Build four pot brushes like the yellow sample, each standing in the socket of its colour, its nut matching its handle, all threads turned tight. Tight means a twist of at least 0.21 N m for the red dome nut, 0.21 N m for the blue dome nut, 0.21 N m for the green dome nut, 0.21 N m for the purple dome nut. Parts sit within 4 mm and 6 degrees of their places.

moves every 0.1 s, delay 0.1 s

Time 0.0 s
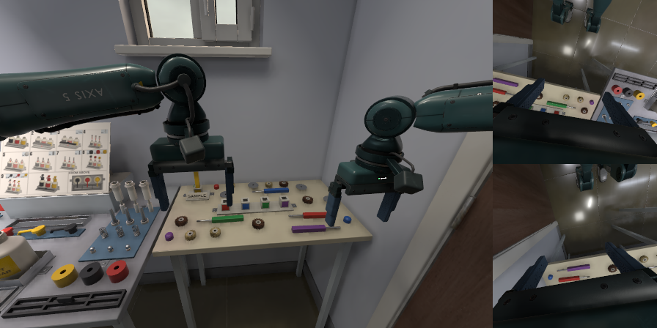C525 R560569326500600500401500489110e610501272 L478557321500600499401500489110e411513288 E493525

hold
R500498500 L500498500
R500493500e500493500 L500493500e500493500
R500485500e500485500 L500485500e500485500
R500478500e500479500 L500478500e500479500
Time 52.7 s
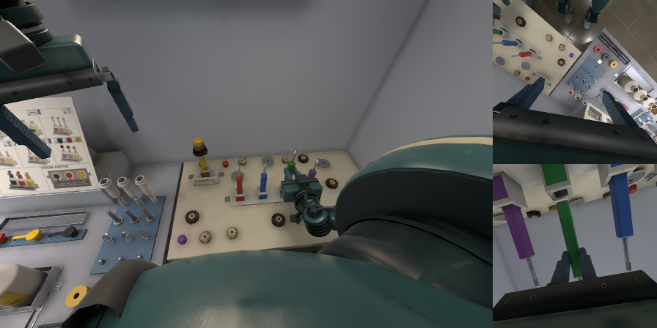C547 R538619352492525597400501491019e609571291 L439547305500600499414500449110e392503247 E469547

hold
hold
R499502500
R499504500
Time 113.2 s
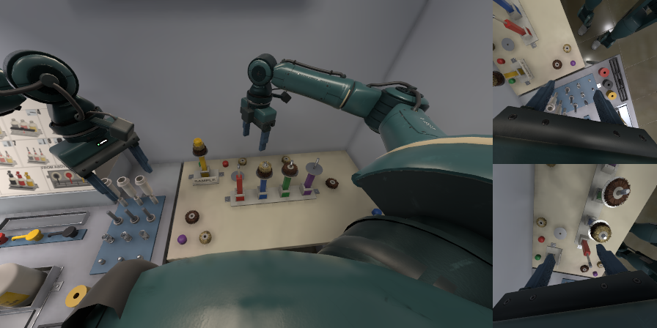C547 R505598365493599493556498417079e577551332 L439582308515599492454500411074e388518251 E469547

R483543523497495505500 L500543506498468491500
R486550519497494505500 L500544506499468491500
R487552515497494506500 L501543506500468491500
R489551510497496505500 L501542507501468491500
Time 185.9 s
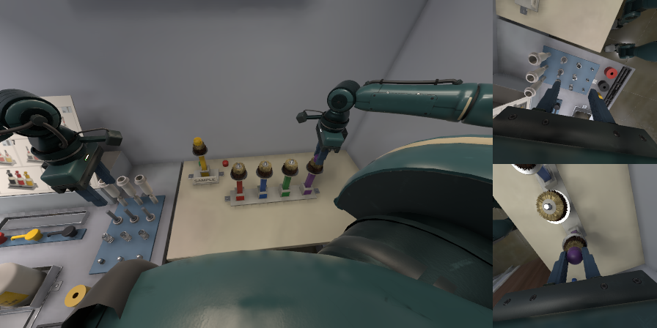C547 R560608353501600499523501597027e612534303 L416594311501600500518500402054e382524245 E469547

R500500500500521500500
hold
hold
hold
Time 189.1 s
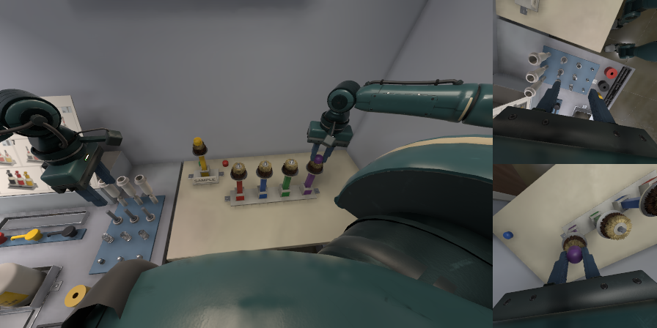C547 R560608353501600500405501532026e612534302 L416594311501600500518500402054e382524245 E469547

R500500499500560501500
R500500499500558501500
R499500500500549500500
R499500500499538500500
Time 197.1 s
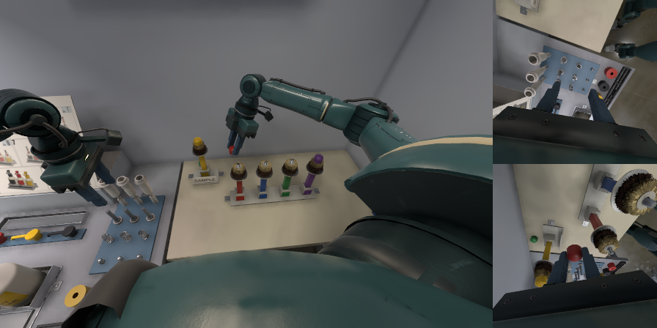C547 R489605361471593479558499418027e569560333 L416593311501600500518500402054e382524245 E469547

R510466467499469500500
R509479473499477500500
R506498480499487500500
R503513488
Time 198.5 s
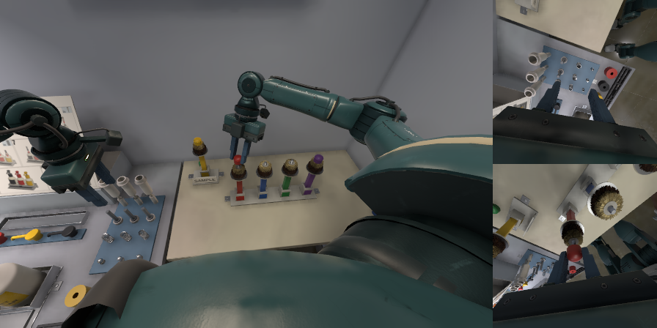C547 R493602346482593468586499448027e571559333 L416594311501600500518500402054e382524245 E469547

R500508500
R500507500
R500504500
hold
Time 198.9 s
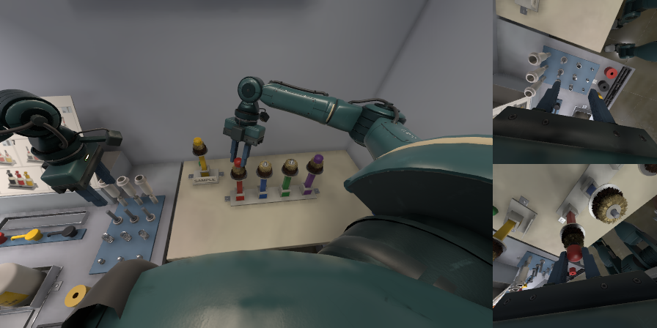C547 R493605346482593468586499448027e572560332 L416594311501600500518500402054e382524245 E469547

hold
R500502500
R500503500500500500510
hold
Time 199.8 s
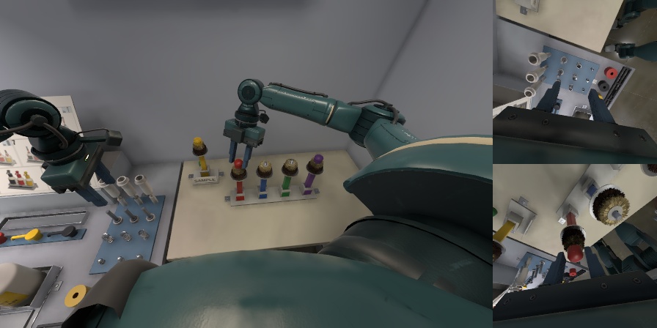C547 R493606346482593468586499448037e571560332 L416594311501600500518500402054e382524245 E469547

R501501501514500492500
R500501501514500491500
R500502501515500491500e491493505
R500501501514500492500
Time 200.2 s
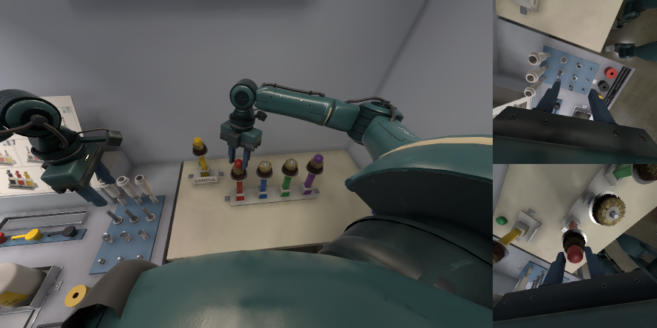C547 R494607346493599486586499448037e570559334 L416594311501600500518500402054e382524245 E469547

R501500500509500495500
R501500500
hold
hold
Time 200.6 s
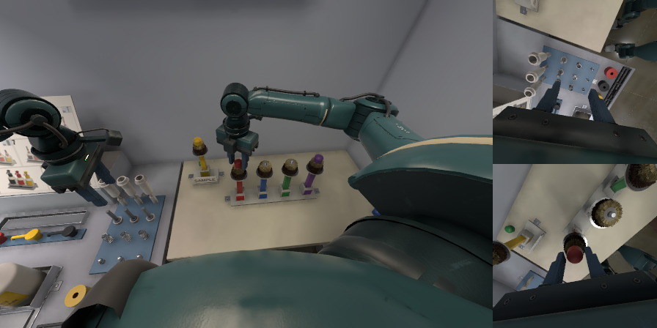C547 R494607347501600500585499448037e567557335 L416594311501600500518500402054e382524245 E469547

R500500500500486500500
R500501500500471500500
R500501500500457500500
R500500500500446500500
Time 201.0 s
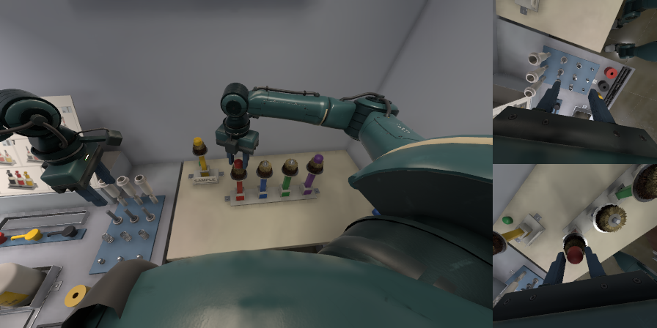C547 R494607347501600500594499466037e567557335 L416594311501600500518500402054e382524245 E469547

R500500500500441500500
R500500499500440500500
R500500499500440500500
R500500500500442500500
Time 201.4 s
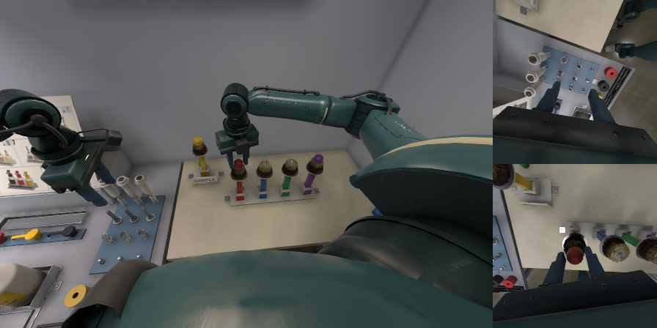C547 R494607347501600500588499547037e568555335 L416594311501600500518500402054e382524245 E469547

R500500500500452500500
R500500500500466500481
R500500500500493500500e500496501
R500500500500520500500
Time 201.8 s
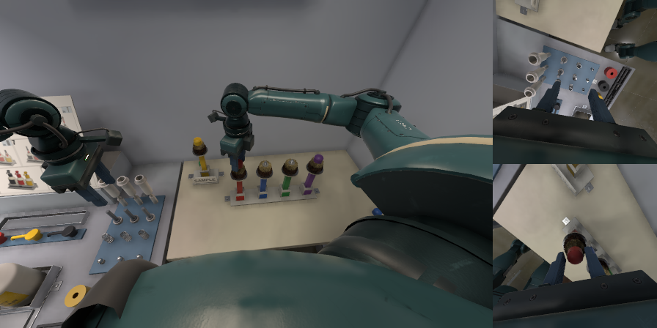C547 R494607347501600500537500593033e568555335 L416594311501600500518500402054e382524245 E469547

R500500500500542500500
R500500500500555500500
R500500500500560500500
R500500500500561500500
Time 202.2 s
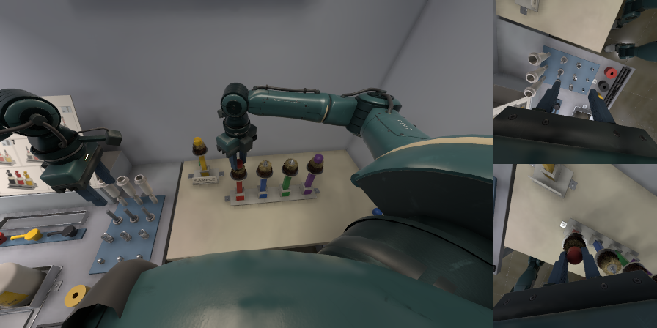C547 R494607347501600499578500562026e568555335 L416593311501600500518500402054e382524245 E469547

R500500500500561500500
R500500500500561500500e498501500
R500500500500561500500
R500500500500561500500
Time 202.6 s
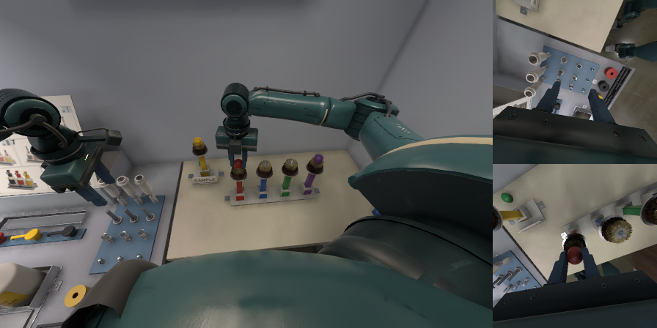C547 R494607347501600500597499478026e568557335 L416593311501600500518500402054e382524245 E469547

R500500500499561500500
R500500500499561500500
R500500500500561500500
R500500500500561500500
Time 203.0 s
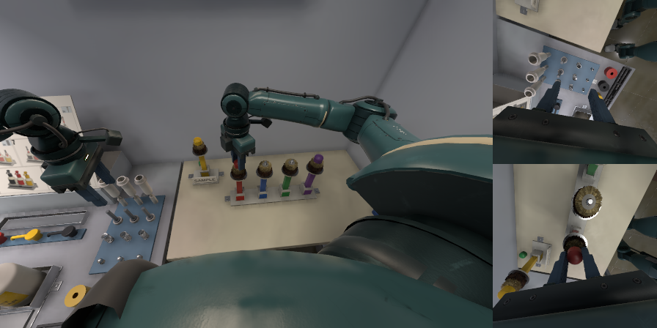C547 R494607347501600499544499410026e567559334 L416593311501600500518500402054e382524245 E469547

R500500500500561500500e499503499
R500500500499561500500
R500500500499560500500
R500500500500562500500
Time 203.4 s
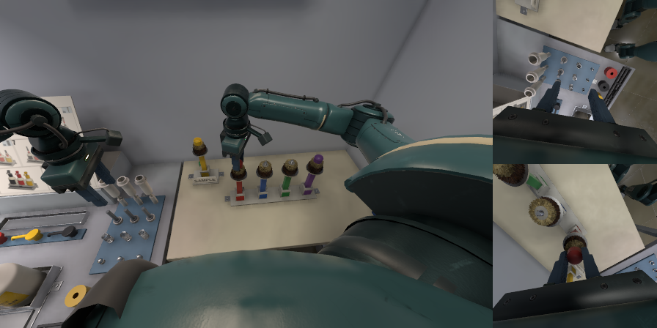C547 R494607347501600499458500409026e567561334 L416594311501600500518500402054e382524245 E469547

R500500500500561500500
R500500500500561500500
R500500500500561500500e499505499
R500500500500561500500
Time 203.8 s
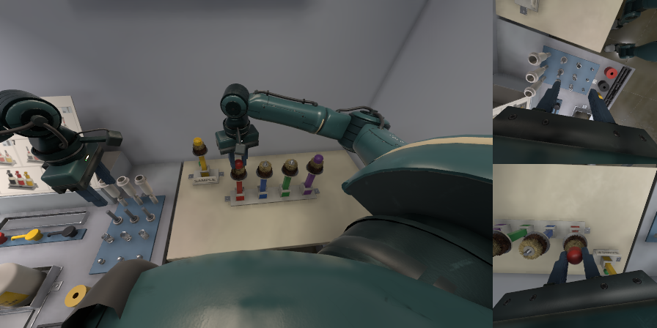C547 R494607347501600499403501477026e566565333 L416594311501600500518500402054e382524245 E469547

R500500500500560500500
R500500500500561500500
R500500500500561500500
R500500501500560500500e499507497
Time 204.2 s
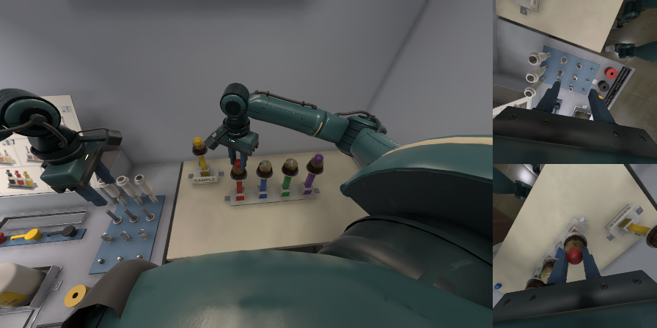C547 R494607346501600499421501561026e565567332 L416593311501600500518500402054e382524245 E469547

R500500501500550500500
R500500500500538500500
R500500500501521500500
hold
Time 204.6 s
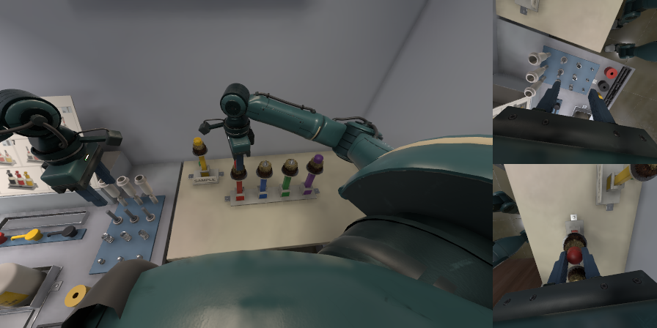C547 R494607347501600499482502598026e564570331 L416594311501600500518500402054e382524245 E469547

hold
hold
R500499500500486500511
R500499500500471500500
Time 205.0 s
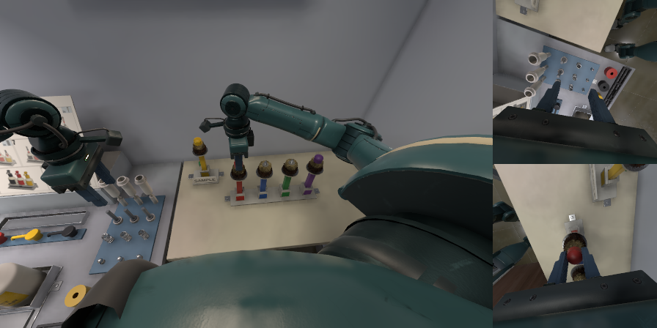C547 R494607347501600499488501599026e564571331 L416594311501600500518500402054e382524245 E469547

R500500500501457500500
R500501500500446500500
R500500500500440500500e503489504
R500500500500440500500
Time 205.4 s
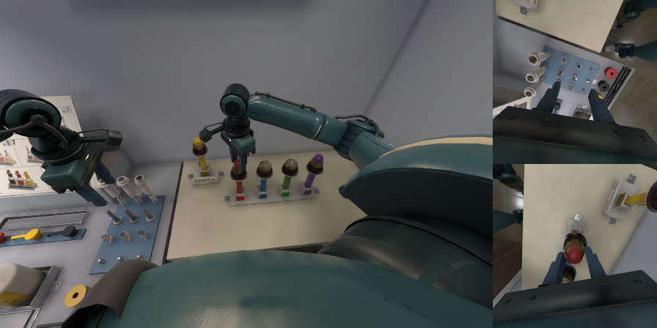C547 R494607347501600499435501576037e565568331 L416594311501600500518500402054e382524245 E469547

R500500500500440500500
R500500500500440500500
R500500500500440500500
R500500499500440500500
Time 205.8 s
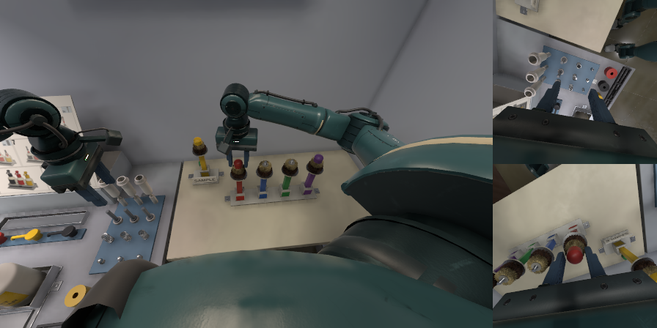C547 R494607347501600500400501498037e566565333 L416593311501600500518500402054e382524245 E469547

R500500500500440500500
R500500500500440500500e500490503
R500500500500440500500
R500500500500440500500
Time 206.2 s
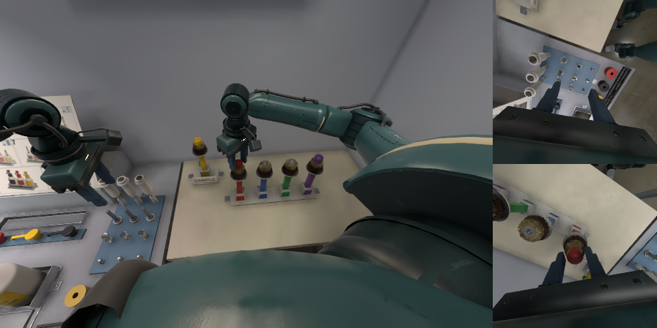C547 R494607347501600500438500421037e567562333 L416593311501600500518500402054e382524245 E469547

R500500500500439500500
R500500500500440500500
R500500500500441500500
R500500500500439500500
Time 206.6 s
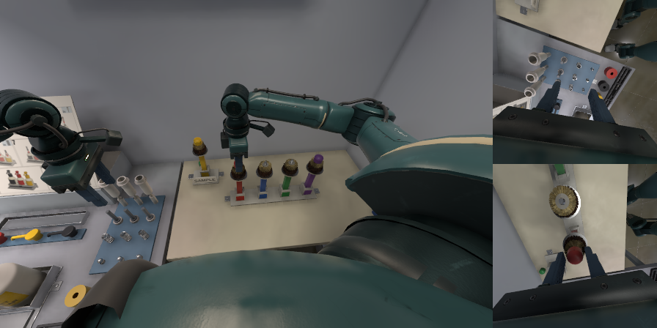C547 R494607347501600499521499402037e567559334 L416594311501600500518500402054e382524245 E469547

R500500500500440500500
R500500500500440500500
R500500500500440500500e501492502
R500500500500440500500
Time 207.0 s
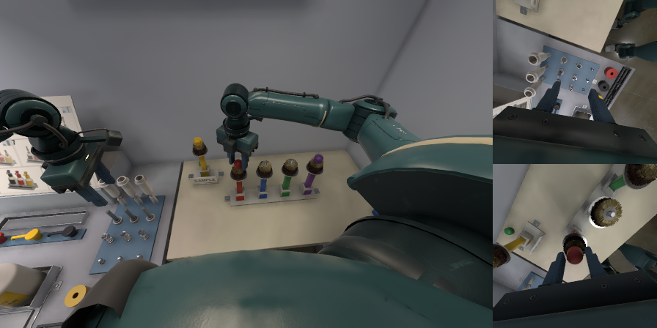C547 R494607347501600499589499455037e567558334 L416594311501600500518500402054e382524245 E469547

R500499500500439500500
R500500500500440501500
R500500500500440501500
R500500500500442500500
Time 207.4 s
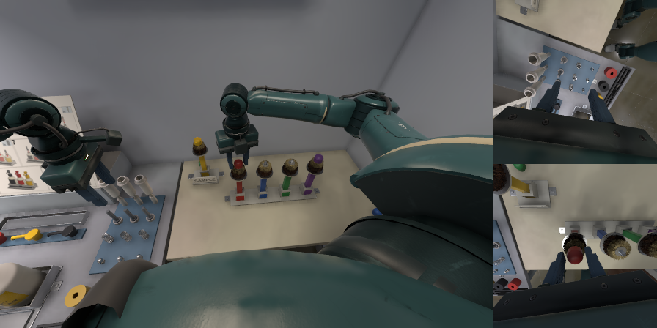C547 R494607347501600499591499541037e567555335 L416594311501600500518500402054e382524245 E469547

R500500500500450500500
R500500500500466500480
R500500500500494500500
R500500500500521500500e501499500
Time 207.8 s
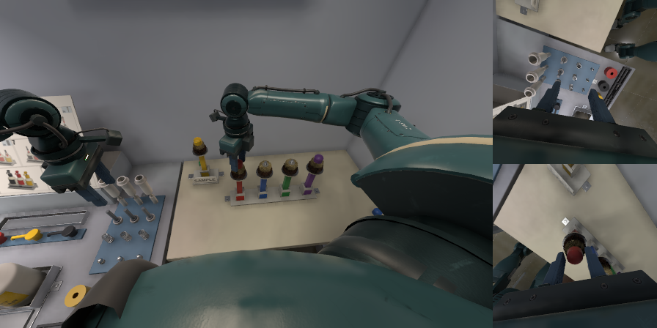C547 R494607347501600499543500590035e568554335 L416594311501600500518500402054e382524245 E469547

R500500500500543500500
R500500500500554500500
R500500500500559500500
R500500500500561500500
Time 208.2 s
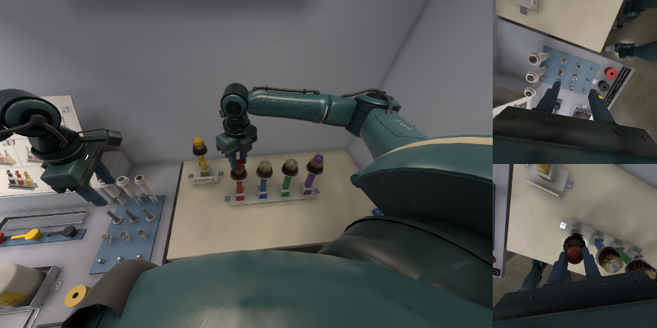C547 R494607347501600499582500557027e568555335 L416594311501600500518500402054e382524245 E469547

R500500500500562500500e498501500
R500500500500561500500
R500500500500560500500
R500500500500561499500
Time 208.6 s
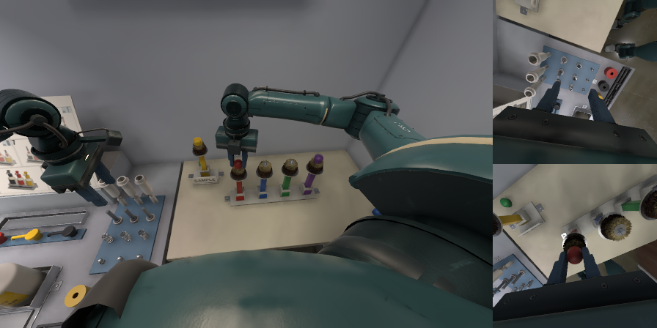C547 R494607347501600499596499472027e568556335 L416594311501600500518500402054e382524245 E469547

R500500500500562499500
R500500500500562500500
R500500500500561500500
R500500500500560500500
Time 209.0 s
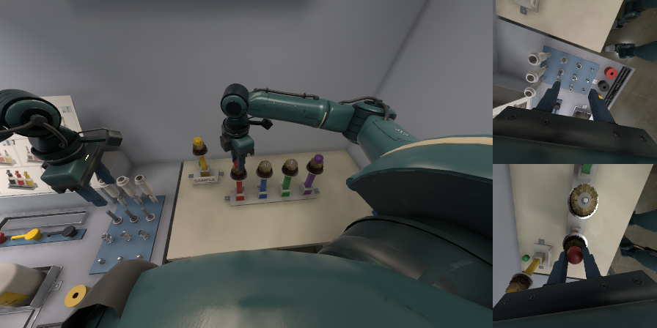C547 R494607347501600500537499407027e567559334 L416594311501600500518500402054e382524245 E469547

R500500500500560500500e499503499
R500500500499560500500
R500500500499561500500
R500500500500561500500
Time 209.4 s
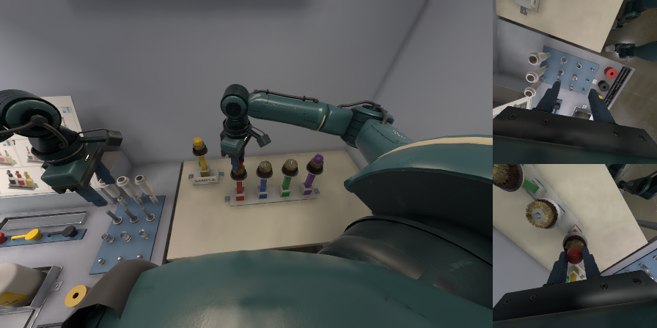C547 R494608347501600500451500413027e567561333 L416594311501600500518500402054e382524245 E469547

R500500500500561500500
R500500500500560500500e499505499
R500500500500561500500
R500500500500561500500
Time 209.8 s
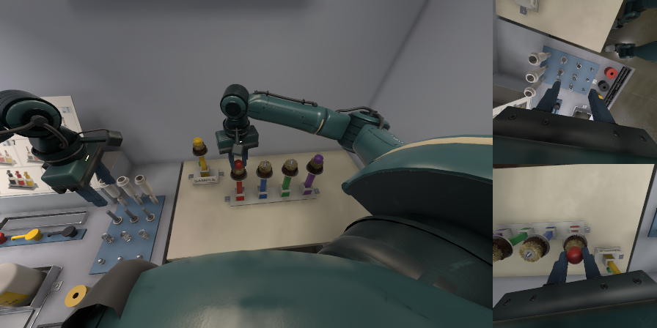C547 R494608347501600500401501484027e566564333 L416594311501600500518500402054e382524245 E469547

R500500500500561500500
R500500500500561501500
R500500500500560501500e499505498
R500500500500559500500
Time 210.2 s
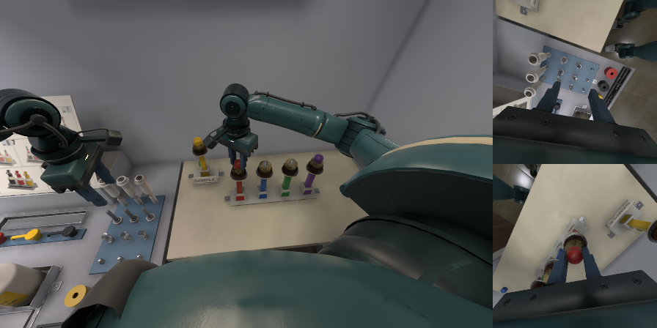C547 R494607347501600499425501566027e565568332 L416593311501600500518500402054e382524245 E469547

R500500501500550500500
R500500501500538500500
R500500500500522500500
hold
